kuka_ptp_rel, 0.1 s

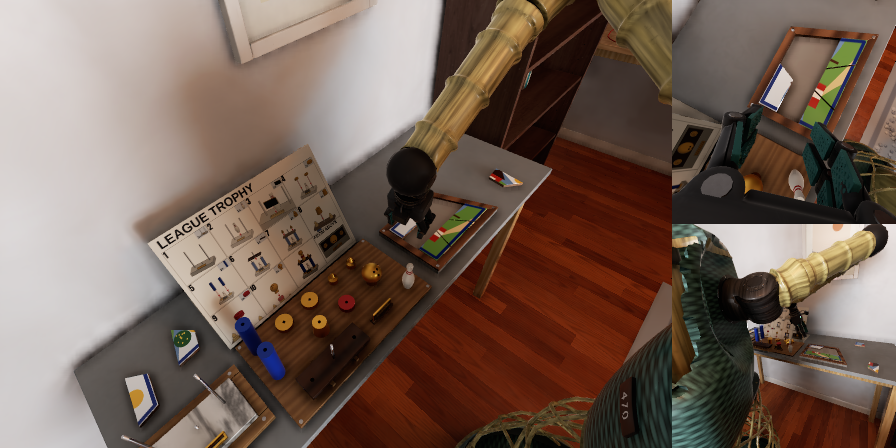R joints 128 53 34 133 -100 -76 -8, 555 -338 131, 6 -35 -93, -98 14 -11, 64. Torso joints 667. Camera 421 223 755, 35 -58 -74, -90 -44 -8

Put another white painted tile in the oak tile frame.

PTP_REL {A1 -0.47, A2 -1.41, A3 1.87, A4 -0.51, A5 -0.53, A6 2.06, A7 -0.98}
GRIP(65.9)
